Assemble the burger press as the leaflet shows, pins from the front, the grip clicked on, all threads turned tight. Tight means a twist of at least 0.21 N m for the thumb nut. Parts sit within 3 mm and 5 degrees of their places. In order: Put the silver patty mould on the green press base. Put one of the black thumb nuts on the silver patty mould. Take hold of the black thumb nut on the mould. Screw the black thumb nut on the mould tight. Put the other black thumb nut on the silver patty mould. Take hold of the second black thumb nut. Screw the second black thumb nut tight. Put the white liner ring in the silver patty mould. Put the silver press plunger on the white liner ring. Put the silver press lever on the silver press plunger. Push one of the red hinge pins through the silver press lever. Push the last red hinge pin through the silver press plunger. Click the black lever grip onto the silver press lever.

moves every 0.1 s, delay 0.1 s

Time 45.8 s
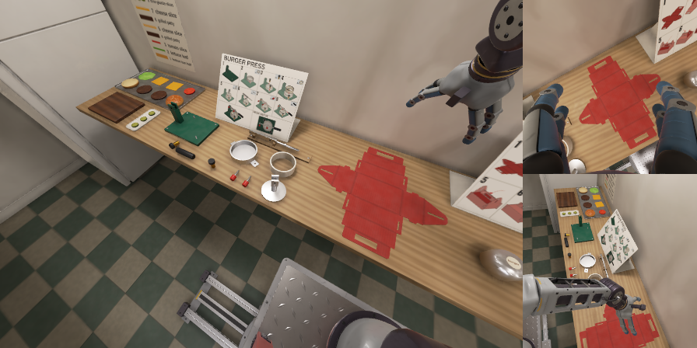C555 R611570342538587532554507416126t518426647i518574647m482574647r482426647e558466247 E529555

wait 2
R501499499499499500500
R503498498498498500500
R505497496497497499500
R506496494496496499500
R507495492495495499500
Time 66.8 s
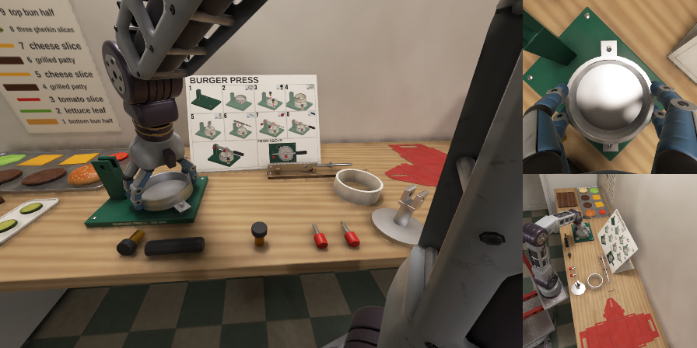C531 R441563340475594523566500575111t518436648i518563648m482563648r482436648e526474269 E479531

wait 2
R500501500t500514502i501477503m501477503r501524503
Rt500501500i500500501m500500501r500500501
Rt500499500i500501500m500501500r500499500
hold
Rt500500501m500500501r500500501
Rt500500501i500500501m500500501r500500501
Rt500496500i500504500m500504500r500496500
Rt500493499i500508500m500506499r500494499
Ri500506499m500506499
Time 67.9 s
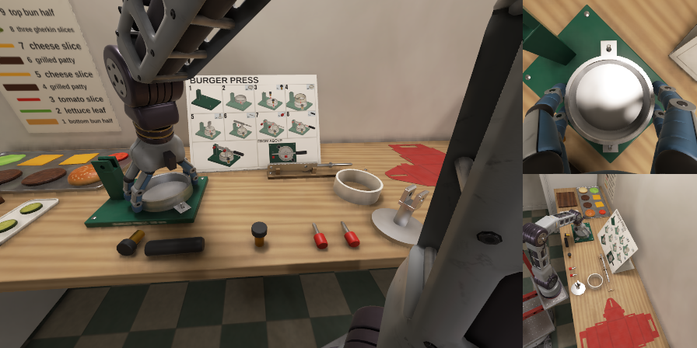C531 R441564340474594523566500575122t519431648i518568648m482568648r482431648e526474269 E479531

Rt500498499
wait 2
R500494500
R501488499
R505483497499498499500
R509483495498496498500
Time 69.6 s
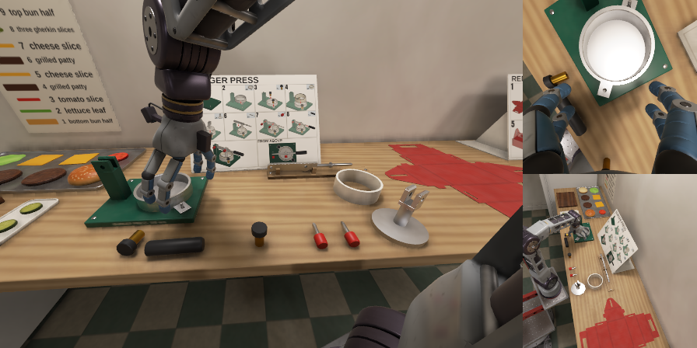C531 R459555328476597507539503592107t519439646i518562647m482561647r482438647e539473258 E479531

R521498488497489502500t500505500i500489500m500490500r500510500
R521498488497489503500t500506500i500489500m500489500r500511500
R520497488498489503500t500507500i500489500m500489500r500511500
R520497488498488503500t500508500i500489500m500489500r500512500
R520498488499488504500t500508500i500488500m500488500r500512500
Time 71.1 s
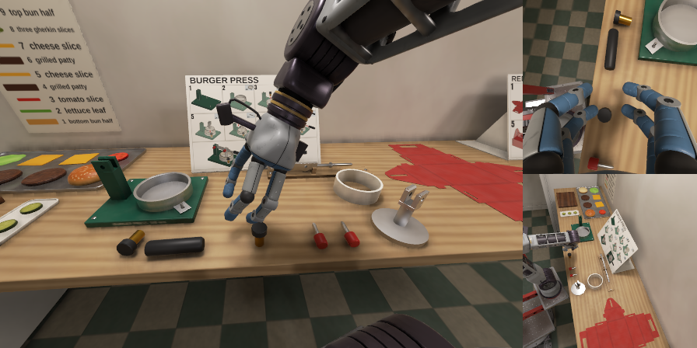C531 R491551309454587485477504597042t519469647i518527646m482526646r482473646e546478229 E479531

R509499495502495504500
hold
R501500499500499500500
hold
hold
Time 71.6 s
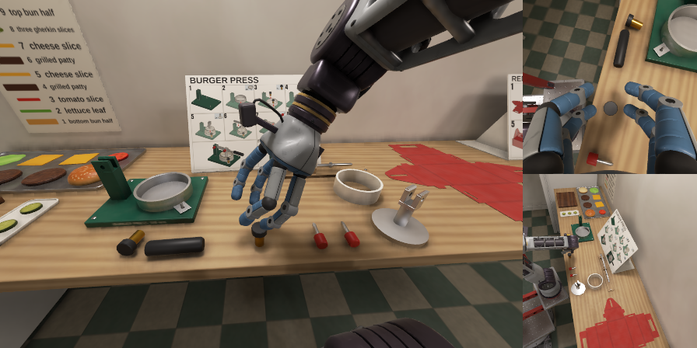C531 R495550306450585484469500595042t519471647i518529646m482528647r482471647e543479225 E479531

R500508501
R501516501
R501522501
R500523500
R500519500
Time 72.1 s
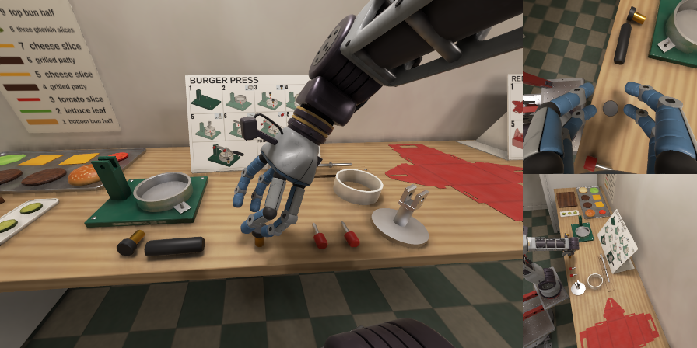C531 R495556306450585483468500595042t519471647i518529646m482529647r482471647e542479227 E479531

R500512500
hold
hold
hold
R500500500t500503500i500497500m500496500r500504500
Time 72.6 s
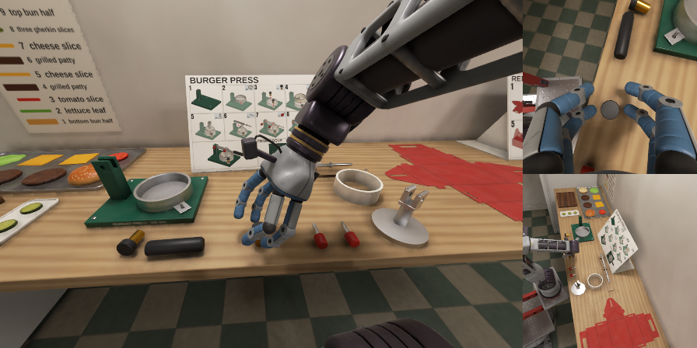C531 R495561306450585483469500595042t519471647i518529646m482529647r482471647e542478228 E479531

Rt500507500i500493500m500493500r500507500
Rt500510500i500490500m500490500r500510500
Rt500505500i500490500m500495500r500505500
Rt500505500i500495500m500495500r500506500
Rt500502499i500498499m500496499r500504499
Rt500510496i500488495m500484494r500516494
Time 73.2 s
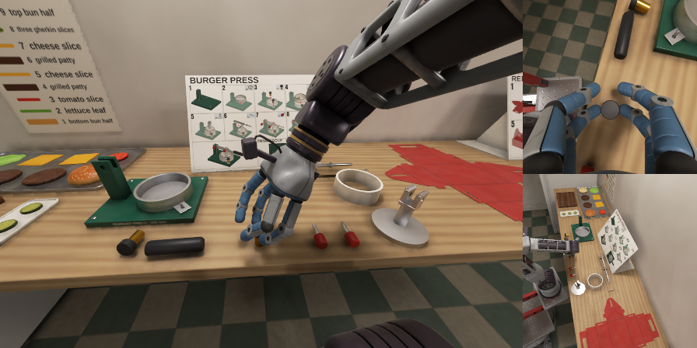C531 R495561306450585483469500595022t519480647i518518647m482521647r482479647e542478228 E479531

Rt500516493i500477489m500473488r500527488
Rt500517492i500475487m500470485r500530485
Rt500510496i500486493m500471487r500528487
Rt500503499i500495498m500477490r500523490
Rt500496502i500505503m500487496r500513496
Rt500490503i500513505m500496499r500504499
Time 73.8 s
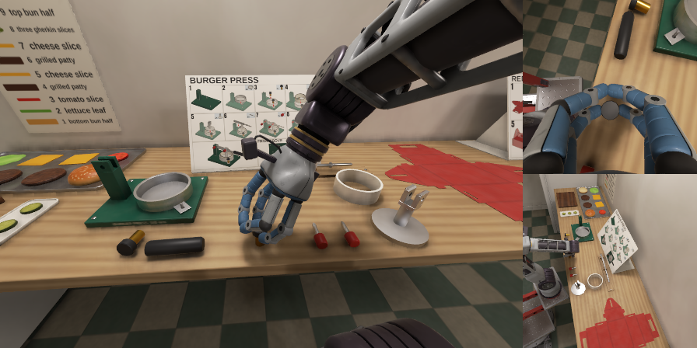C531 R495561306450585483469500595000t519492642i518504640m482519646r482481646e542478228 E479531

Rt500491503
R500499500t500498501i500503501m500489497r500511497
R500497500t500508497i500490496m500481493r500519493
R500493500t500516493i500479490m500472487r500528487
R500487500i500481491m500471486r500529486
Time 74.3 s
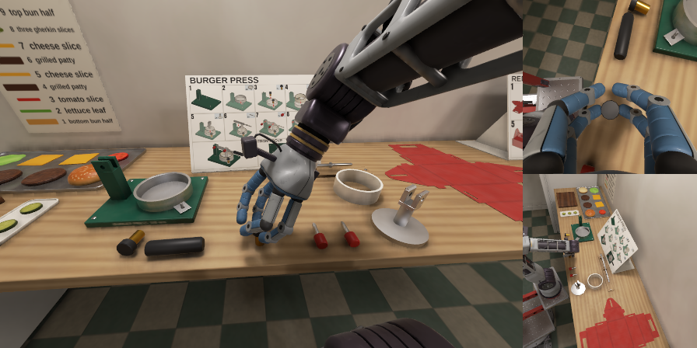C531 R495561306450585483469500595003t519489643i518508642m482519647r482481647e542478228 E479531

R500481500t500506498i500492496m500474489r500525489
R500477500t500498501i500502501m500483494r500517494
R500478500t500491503i500511504m500493498r500506498
R500483500t500491504i500514506m500497500r500503500
R500490500i500511505
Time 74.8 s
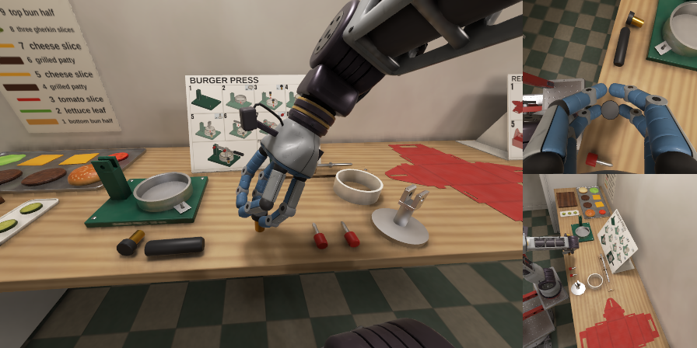C531 R495551307450585483469500595007t519487644i518509643m482520647r482480647e542479225 E479531

Rm500495500r500505500
R500499500r500506499
Rt500501500i500499500m500493499
Ri500499500m500493498r500507498
Rm500492497r500508498
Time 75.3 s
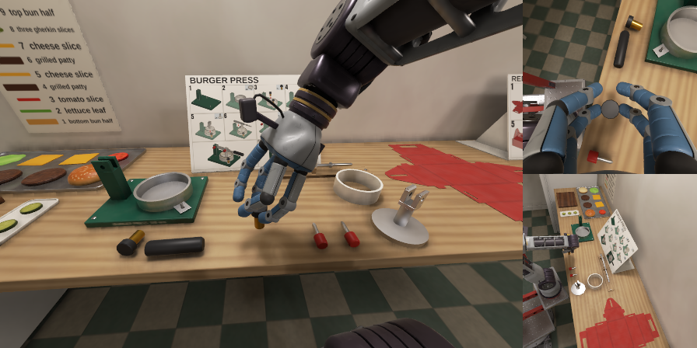C531 R495549306450585483469500595018t519483646i518517647m482520648r482480648e543479225 E479531

R497500502500499500500m500492497
R491499506500498500500m500491497r500509497
R481498512500496500500m500491497r500510497
R470496519500493500500m500490497
R461496524500491500500r500511496
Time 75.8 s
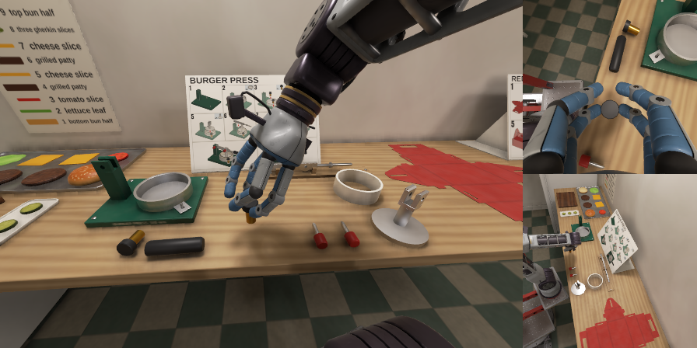C531 R489548310451585481464500593017t519484646i518516647m482519648r482480648e544478230 E479531

R457496527500491501500m500489496r500512496
R456496527500491501500
R456496528500491501500m500488496r500513496
R456496528500491501500
R456496528500490502500m500487495
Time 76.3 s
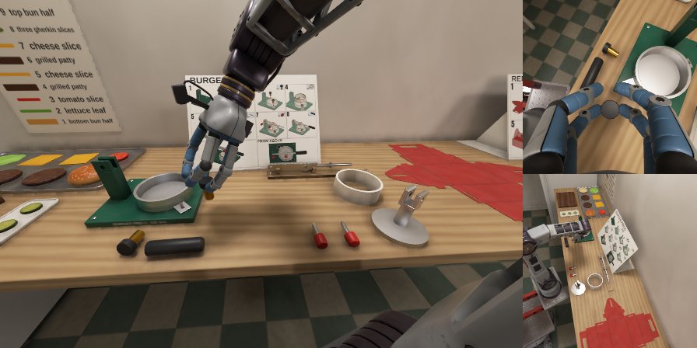C531 R467546324455585473449500586017t519484646i518516647m482519647r482480647e539473256 E479531

R456497527500490502500r500514495
R456498527500491501500m500486495r500515495
R456498527500491501500m500486495
R456499528500491501500m500485495r500516495
R457501528500491501500
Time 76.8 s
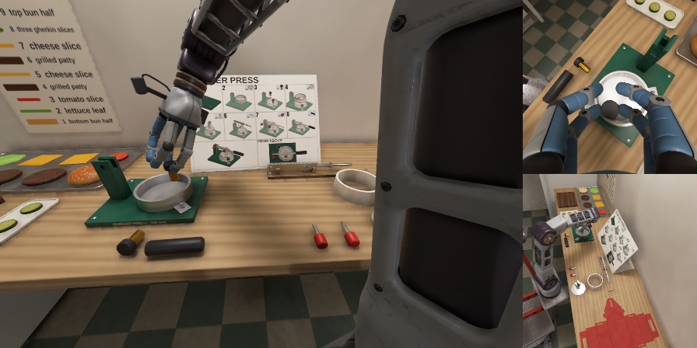C531 R444545338459584465434500576017t519484646i518516647m482519647r482481647e523476280 E479531

R457503527500491501500m500484494r500517494
R462507524500492501500
R470511519500493501500
R480512512m500483493r500518493
R490511506501498501500
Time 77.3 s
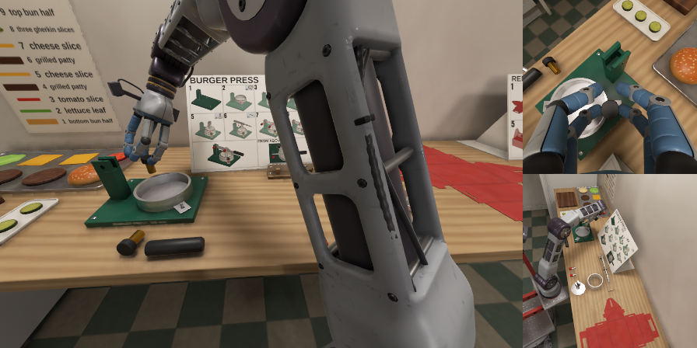C531 R425548350465584459424500565017t519484646i518516647m482519647r482481647e506486300 E479531

R497507502m500482493r500519493
R500503500
Rm500481493r500520492
hold
Rm500480493
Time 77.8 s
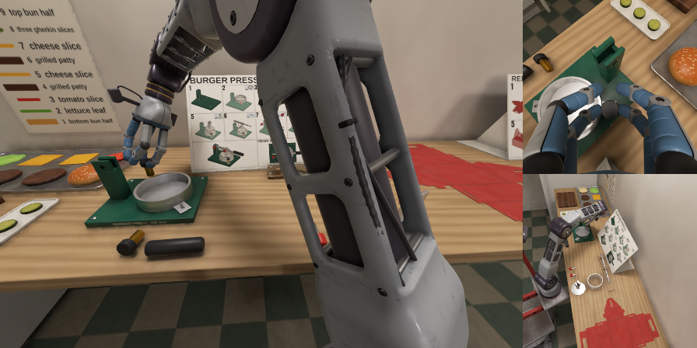C531 R424551351464584459423499564017t519484646i518516647m482519647r482481647e504487302 E479531

R500501500499500500500m500480492r500521491
R499504500498500500500m500479492
R499506500498500499500r500521491
R500506500r500522491
R500505500m500478491
R500504500m500477491
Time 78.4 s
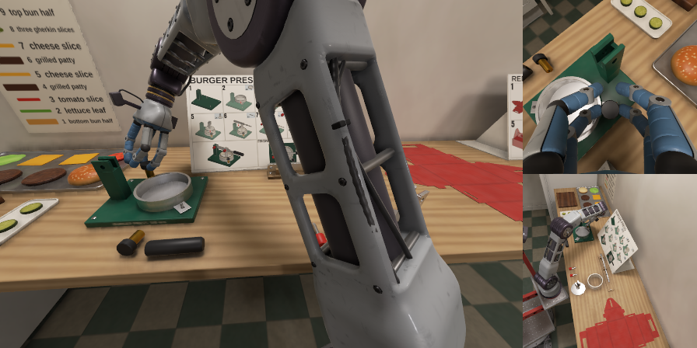C531 R424553351465584457423501564017t519484646i518516647m482519647r482481647e503488303 E479531

R500503500r500523491
Rr500523490
Rm500476490
Rr500524490
Rm500475490
R500501500
R500503500m500474489r500525489
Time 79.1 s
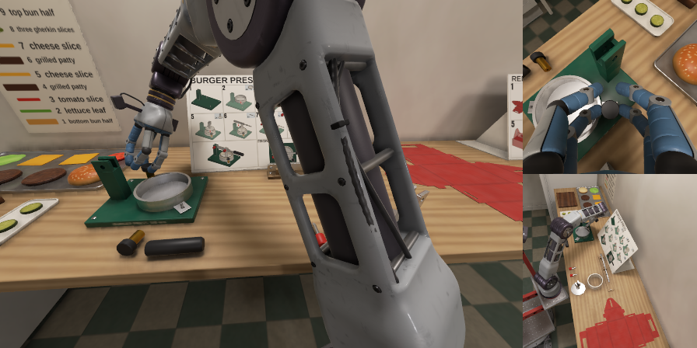C531 R424554351465584457423501564017t519484646i518516647m482519647r482481647e503488304 E479531

R500504500
Rm500473489
Rt500496500i500504500m500477490r500521490
Rt500492500i500508500m500481491r500517491
Rt500490500i500511500m500486492r500513492
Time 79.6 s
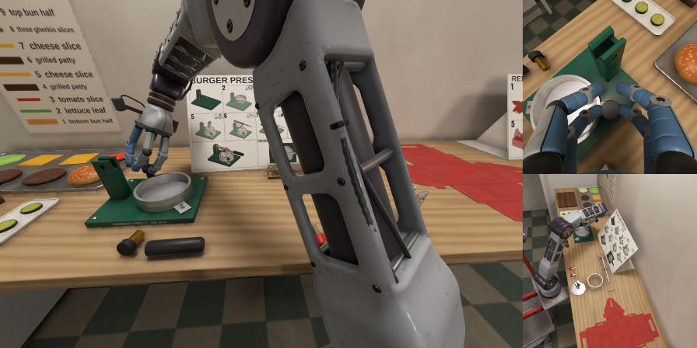C531 R424555351465584458423501564021t519481646i518518647m482519647r482481647e503488304 E479531

Ri500508500m500487492r500511493
Rm500489493r500510494
Rm500490495r500509495
Rm500491496r500507496
Rm500492497r500506497
Rm500494498r500504498
Rm500495498r500503499
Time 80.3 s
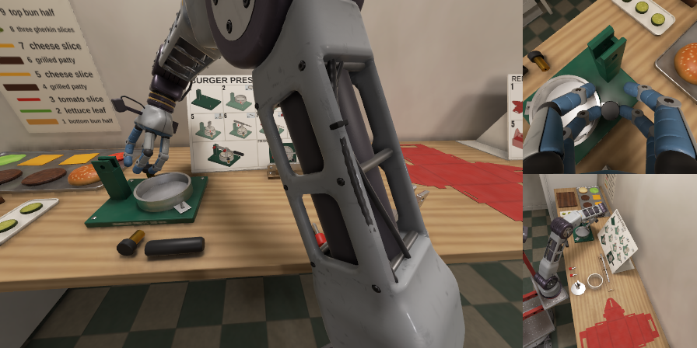C531 R423556351465583457423501564039t519473646i518527647m482520644r482480644e503488304 E479531

Rm500496499r500502500
Rm500498499r500500501
Rm500499500r500499501
Rm500500501r500498501
Rm500501501r500496501
Rm500502501r500494502
Rm500502501
Rm500504501
Rm500504501
Rr500499500
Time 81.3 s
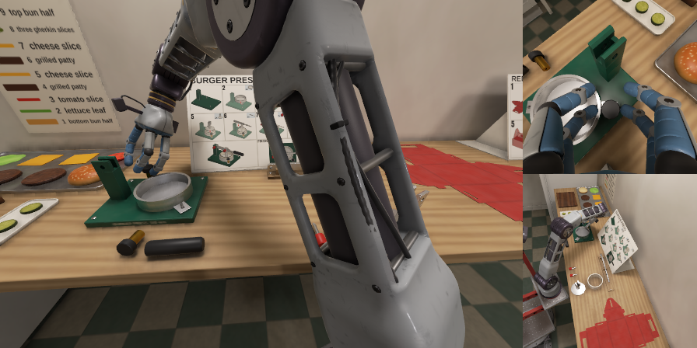C531 R424555351465584458423501564039t519473646i518527647m482525646r482473647e503488304 E479531

Rm500502500
hold
R500500501502500499500
R501501501505500496500
R501501501508500493500
R501501502510500491500
R501502502512500490500
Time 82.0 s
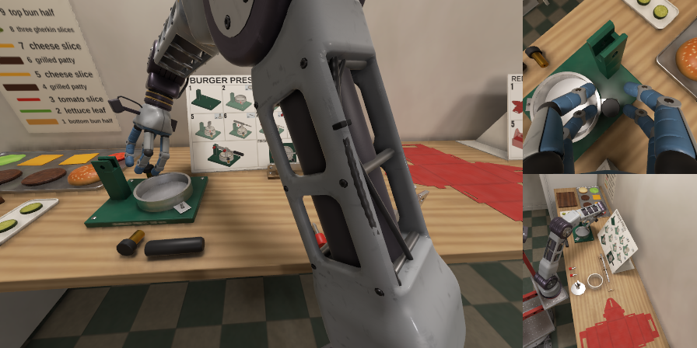C531 R424556352470588463423501564039t519473646i518527647m482527646r482473647e502488302 E479531

R502502502512500489500
R502502502511500490500t500503500i500497500m500497500r500504500
R501502502510500491500t500506500i500495500m500493500r500505500
R501501501507500494500t500504500i500495500m500495500r500505500
Rt500504500i500495500m500495500r500505500
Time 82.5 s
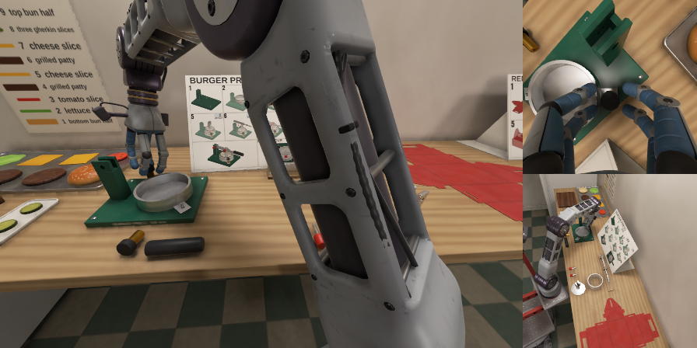C531 R425557353486597481424502564033t519476646i518525647m482525646r482475647e500487298 E479531

R500500501501500499500t500504500i500495500m500495500r500505500
Rt500504500i500495500r500505500
Rt500506498i500490497m500491497r500510497
Rt500501500i500499500m500499500r500501500
R500501499t500504499i500494498m500494498r500506498
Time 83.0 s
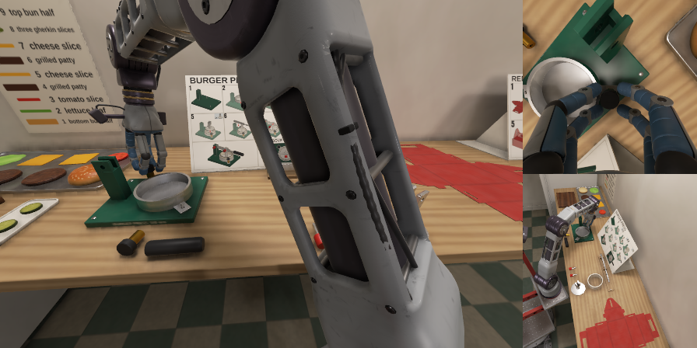C531 R425557354489598484424502564018t519483646i518517646m482517646r482483646e499487297 E479531

Rt500498501i500503501m500503501r500498501
R500501499502484503500t500501501i500500501m500500501r500500501
R500501500504462506500t500501500i500498500m500498500r500502500
R500500500506448508500t500499501i500501501m500502501r500499501
R499500500506445509500t500501500i500499500m500500501r500501500
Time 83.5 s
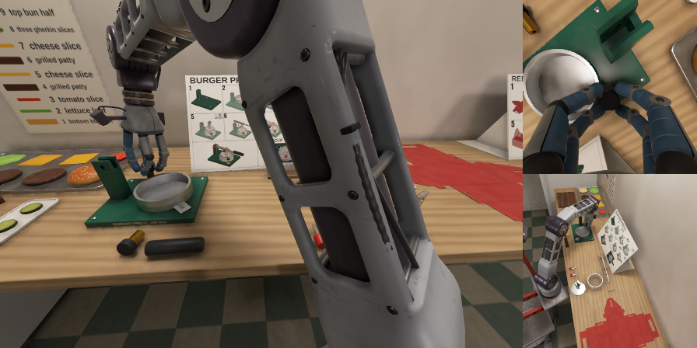C531 R425558353489598484410497543015t519484646i518515646m482515646r482486646e499487297 E479531

R500499500506444509500t500506498i500492497m500492497r500508497
R500500500506444509500t500501500i500500501m500499500r500499500
R500500500506444510500i500502501m500502501
R500501500506444510500t500498501i500503502m500503502r500497502
R500500500507444509500t500503501i500497501m500498501r500503501
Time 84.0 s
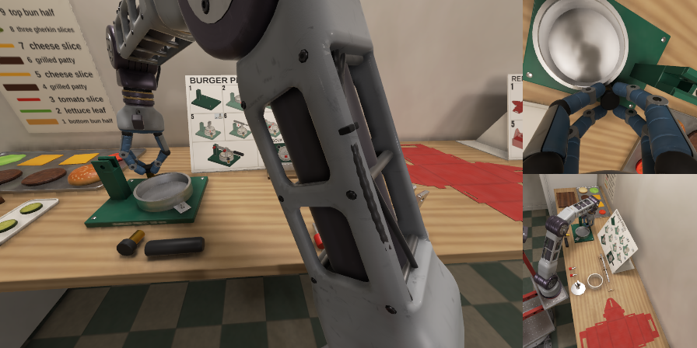C531 R425558353489598484417481447011t519486646i518513646m482513646r482487646e499487297 E479531

R500500500507445509500t500505500i500495500m500495500
R500500500505460506500t500505500i500494500m500494500r500506500
R500500500502481503500t500501500i500494500m500494500r500506500
R500501500t500499500i500494500m500494500r500506500
R500502500500501500500t500503499i500495498m500496498r500505498
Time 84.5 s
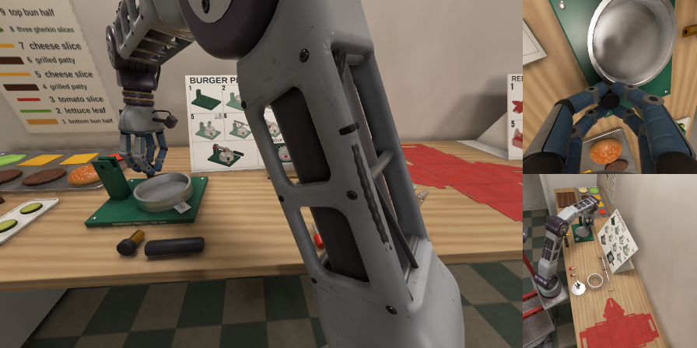C531 R425558353489598484480482404003t519490647i518509648m482509647r482490647e499487297 E479531

R500502500498516497500t500513494i500481490m500482490r500519490
R500502500496536494500t500523488i500468479m500469480r500532480
R500501500494549492500t499523487i500467478m500468479r500533478
R500500500494553491500t499519490i500471482m500472483r500528482
R500500500494554491500i500471481m500472482r500528482
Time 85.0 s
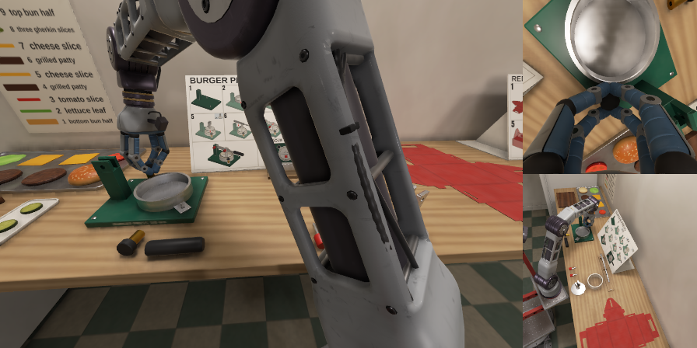C531 R425558353489598484441480422000t519495645i518505646m482505645r482495646e499487297 E479531

R500500500494553491500t499515492i500475485m500475486r500524486
R500500500494553491500
R500500500493553491500t499516491i500474484
R500500500493554492500
R500501500493554492500
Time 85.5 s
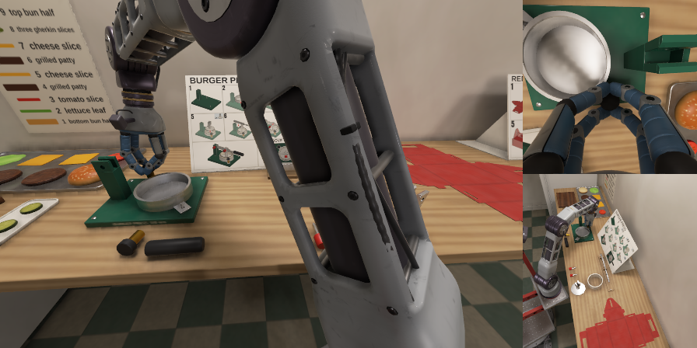C531 R425558354489598485401490506000t519495645i518505646m482505645r482495645e499487297 E479531

R500501499493553492500
R500501499493553492500i500473483m500474485r500525485
R500501500492554492500t499519489i500470480m500471482r500528482
R500501500492554492500t499521487i500467477m500468479r500531479
R500501500493553492500t499523486i500465475m500466477r500533477
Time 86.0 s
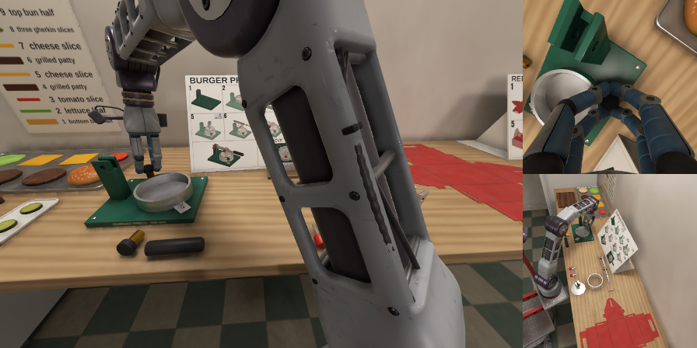C531 R425558354489598485449507586000t519495645i518505646m482505645r482495645e499486297 E479531

R500501499493553492500
R500501499493553492500
R500501500493553491500
R500501500494554491500
R499501499494554491500
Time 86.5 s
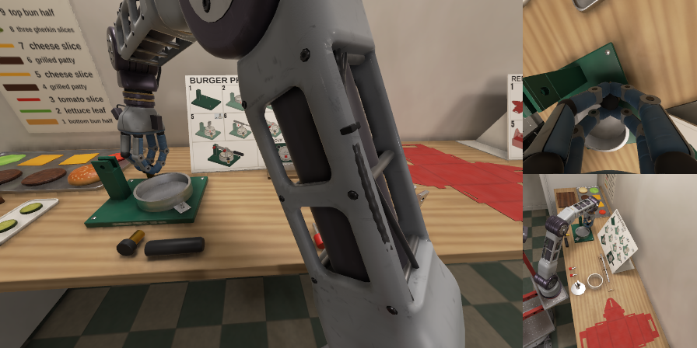C531 R425558354489598484542519589000t519495645i518505646m482505645r482495645e499487297 E479531

R499500499493553491500t499522487i500467477m500467478r500533478
R499500500493553491500t499521487i500468478m500468479r500532479
R500501500493553491500t499523486i500466476m500466476r500533476
R499501500493553491500r500534476
R499501500493554491500
